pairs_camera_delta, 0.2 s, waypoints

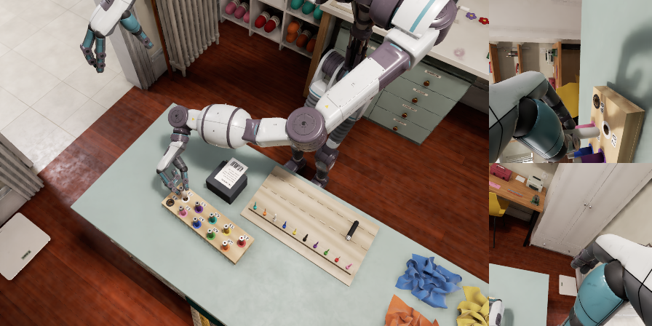R -320 -288 906, -1 48 88, -83 49 -28, 119, tips 21 -13 152, 30 130 154, 6 130 155. L -229 91 1244, 42 89 20, 83 -46 31, 2, tips 22 -43 153, 24 -74 155, 9 -56 79. Base. Camera 1242, 1 -49 -87

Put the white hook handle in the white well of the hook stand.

R: position x=+0 y=+1 z=+0 thumb thumb_x=+0 thumb_y=+0 thumb_z=+0 middle middle_x=+0 middle_y=+0 middle_z=+0 | L: position x=+1 y=+2 z=+1 rotation rx=-0.1 ry=+0.1 rz=+0.4 grip=-1 thumb thumb_x=+2 thumb_y=-7 thumb_z=-1 index index_x=+1 index_y=+6 index_z=-2 middle middle_x=+0 middle_y=+0 middle_z=+0 | base forward=+0 left=+0 turn_left=+0.0
